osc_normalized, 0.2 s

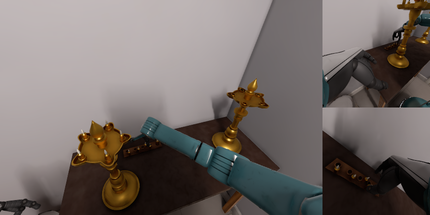R 607 -97 74, 0 0 -100, 99 -10 0, 30, tips 15 16 124, 15 78 126, 6 43 75. L 362 315 149, -18 -64 -74, -96 26 0, 48, tips 15 -4 125, 15 -90 126, 6 -44 74. Base. Head -18 38. Camera 145 -27 652, 75 -24 -62, -31 -95 0

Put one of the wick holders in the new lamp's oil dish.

[-0.003, 0.001, -0.003, 0.000, -0.001, 0.006, 0.39, -0.004, 0.009, 0.000, 0.000, -0.007, 0.000, 0.000, 0.000, 0.000, 0.000, 0.000, 0.000, 0.000, 0.000, 0.000, 0.01, 0.000, 0.000, 0.000, 0.000, 0.000, 0.000, 0.000, 0.000, 0.000, 0.000, 0.000, 0.000, 0.000, 0.000]
